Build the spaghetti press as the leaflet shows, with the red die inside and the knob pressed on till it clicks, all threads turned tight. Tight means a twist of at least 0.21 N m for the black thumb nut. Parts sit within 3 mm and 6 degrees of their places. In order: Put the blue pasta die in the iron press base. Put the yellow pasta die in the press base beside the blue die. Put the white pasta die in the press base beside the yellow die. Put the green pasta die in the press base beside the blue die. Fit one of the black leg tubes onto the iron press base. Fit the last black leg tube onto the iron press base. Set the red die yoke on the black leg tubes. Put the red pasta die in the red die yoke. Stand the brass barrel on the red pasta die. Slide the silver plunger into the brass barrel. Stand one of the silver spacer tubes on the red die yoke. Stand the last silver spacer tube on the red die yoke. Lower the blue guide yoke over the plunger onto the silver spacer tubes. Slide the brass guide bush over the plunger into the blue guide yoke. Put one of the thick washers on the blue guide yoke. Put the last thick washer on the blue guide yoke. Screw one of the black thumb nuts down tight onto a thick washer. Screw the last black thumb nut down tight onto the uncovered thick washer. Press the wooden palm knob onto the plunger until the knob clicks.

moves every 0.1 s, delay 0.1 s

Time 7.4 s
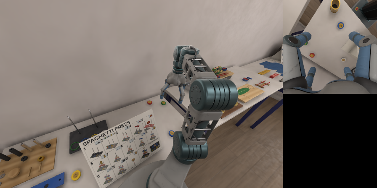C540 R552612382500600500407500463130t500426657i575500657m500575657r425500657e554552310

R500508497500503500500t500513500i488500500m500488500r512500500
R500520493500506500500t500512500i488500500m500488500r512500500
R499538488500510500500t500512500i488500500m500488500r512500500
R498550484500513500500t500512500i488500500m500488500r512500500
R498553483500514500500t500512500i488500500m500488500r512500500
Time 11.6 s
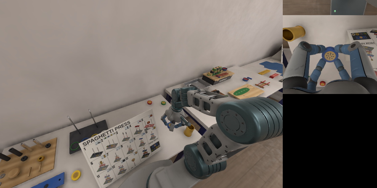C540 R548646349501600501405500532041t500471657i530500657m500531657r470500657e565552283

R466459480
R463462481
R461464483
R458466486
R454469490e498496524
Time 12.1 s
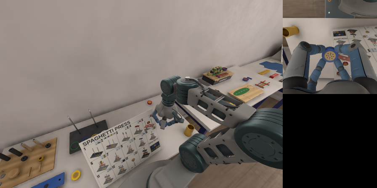C540 R529626339501600501405500532041t500471657i530500657m500531657r470500657e572555282

R450473494
R448477497
R446481502
R445486506
R445490510
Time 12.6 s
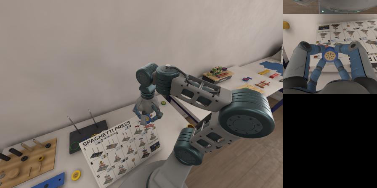C540 R503613337501600500405501532041t500471657i530500657m500531657r470500657e560552300

R446494513
R446498513
R446503512
R446508511
R446513509
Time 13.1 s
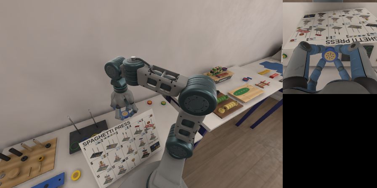C540 R474612343501600500405501532041t500471657i530500657m500531657r470500657e535552314

R448518507
R449523505
R452527502
R454531500
R456535498
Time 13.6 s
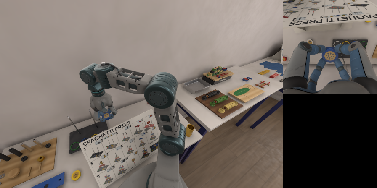C540 R447623346501600499405501532041t500471657i530500657m500531657r470500657e512557322

R459538497
R461540496
R463541494e466519504
R465542493
R466543493
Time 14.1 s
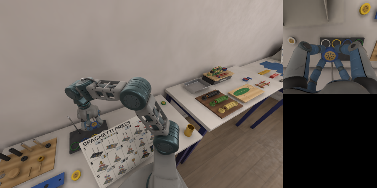C540 R426644344501600499405501532041t500471657i530500657m500531657r470500657e491566325

R466544494
R466544494
R470543495t500511496m500480491
R474541495
R480536497
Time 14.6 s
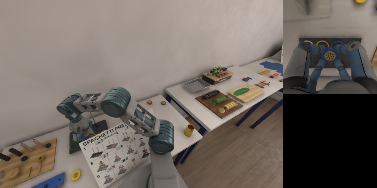C540 R408667341501600499405501532041t500470657i530500657m500531657r470500657e472578326

R487530498
R494520499
R498509500
hold
hold
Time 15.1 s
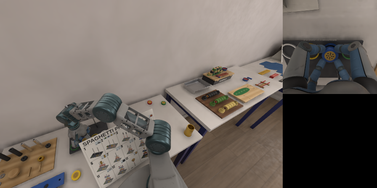C540 R403678340501600500405501532041t500470657i530500657m500531657r470500657e467583326

hold
hold
R500500500e502502500
R499502499e500504500
R499503499e499505500
R500505500
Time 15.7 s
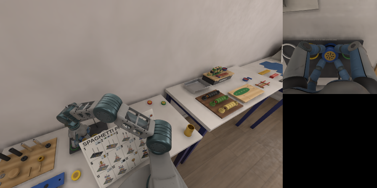C540 R403679340500600500405500532041t500470657i530500657m500531657r470500657e467584326

R501505500
R500505500
hold
R500501500
hold
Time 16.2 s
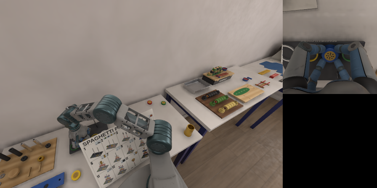C540 R403681340500600500405500532041t500470657i530500657m500531657r470500657e467585326

hold
R500500500
Rt500508497i485500494m500485494r515500494
Rt500503499i495500498m500495498r505500498
Rt500499500i501500500m500501500r499500500
Rt500497500i503500500m500503500r497500500
Rt500495500i505500500m500505500r495500500
Rt500494500i505500500m500505500r494500500
Rt500496500m500503500r496500500
hold
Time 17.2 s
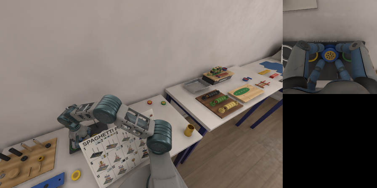C540 R403681340500600500405500532054t500464657i536500657m500537657r464500658e467585326

hold
hold
R500488496t500497500i503500500m500503500r497500500
R501478490
R502477475i502500500r498500500
R504484461
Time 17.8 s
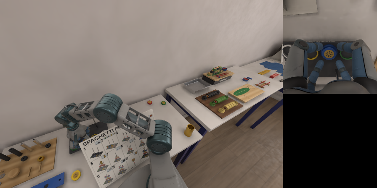C540 R403674335500600500405500532061t500460657i540500657m500540657r460500658e469581323

R503492451
R503498447500500500500
R504504446
R504507447
R506510452
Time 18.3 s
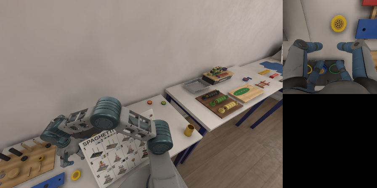C540 R405674308500600500405500532061t500460657i540500657m500540657r460500658e470576311

R506511458
R506512468e500505485
R504513478e499509490
R502509490e500505496
hold
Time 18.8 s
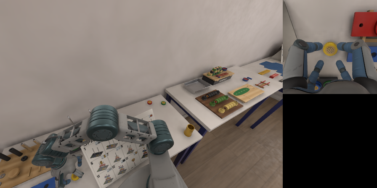C540 R407680293500600500405500532061t500460657i540500657m500540657r460500658e469579304

R500500500
hold
hold
R500507499
R501513498t500504500i495500500m500495500r505500500
R501514498
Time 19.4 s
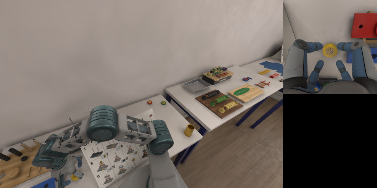C540 R407682292500600500405500532061t500460657i540500657m500540657r460500658e468580303

R500511499t500504500i495500500m500495500r505500500
R500507500t500504500i495500500m500495500r505500500
Rt500504501i495500500m500495500r505500500
Rt500504500i495500500m500495500r505500500
Rt500504500i495500500m500495500r505500500
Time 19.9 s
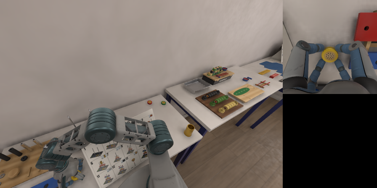C540 R408686292500600500405500532046t500467658i532500657m500532657r468500658e467581303

Rt500501500i499500500m500499500r502500500
Rt500505498i492500496m500492496r509500496
R500500500t500510496i484500493m500484493r517500493
R500495502t500513495i479500491m500479491r521500491
R499486504m500480492
R498479511m500481492
R496477521
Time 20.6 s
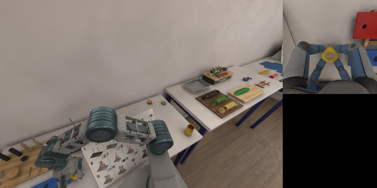C540 R407681294500600500405500532042t500469657i530500657m500530657r470500657e468579305

R494477532
R493479540
R495482545
R498486548
R502489549
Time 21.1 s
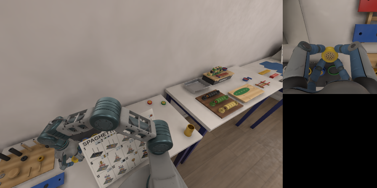C540 R405671315500600500405500532042t500469657i530500657m500530657r470500657e471576314

R505493549
R511498548
R517505546e514503520
R520510541e515505518
R522513533
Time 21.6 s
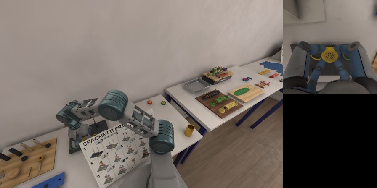C540 R411671339500600500405500532042t500469657i530500657m500530657r470500657e476577325

R519516524
R513517515
R507513508
R503506503
hold
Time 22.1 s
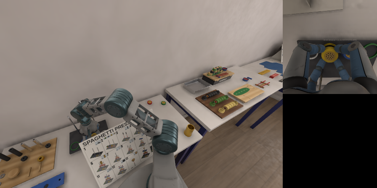C540 R418678347500600500405500532042t500469657i530500657m500530657r470500657e479579329

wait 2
R500500500
R499501500
R499503500
R500504500
R500504500
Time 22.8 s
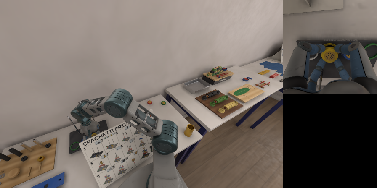C540 R417679347500600500405500532042t500469657i530500657m500530657r470500657e478579329

R500505500
R500505500
hold
hold
R500501500t500509497i485500495m500485495r515500494
